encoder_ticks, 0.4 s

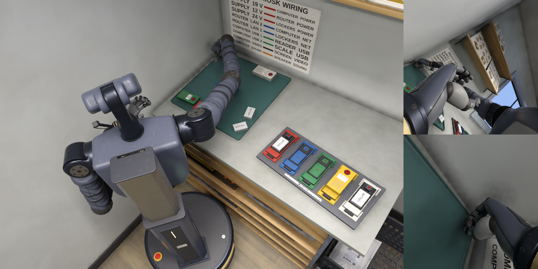R joints 69 39 -55 33 79 -47 -62, 749 -488 27, 25 -34 -91, 81 59 0, 7, tips 15 31 124, 15 62 125, 6 44 66, -10 41 58, -21 40 53. L joints -7 12 -22 137 110 -45 19, 269 -23 281, -52 -77 38, -85 41 -34, 52, tips 15 -14 124, 21 -80 125, 4 -80 125, -12 -81 122, -27 -83 109. Torso joints 618. Base. Camera -592 -191 1154, 59 -3 -80, -25 -96 -15
2831,2492,1428,2425,2952,1516,1342,7,15,31,124,15,62,125,6,44,66,-10,41,58,-21,40,53,1974,2186,1803,3607,3303,1535,2264,52,15,-14,124,21,-80,125,4,-80,125,-12,-81,122,-27,-83,109,618,0,0,2048

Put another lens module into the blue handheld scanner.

2853,2608,1379,2621,2873,1469,1581,0,16,46,119,17,47,119,6,45,63,-11,42,56,-21,41,51,1973,2186,1802,3606,3303,1535,2263,52,15,-13,124,21,-80,125,4,-80,125,-12,-80,122,-28,-84,110,618,0,0,2048
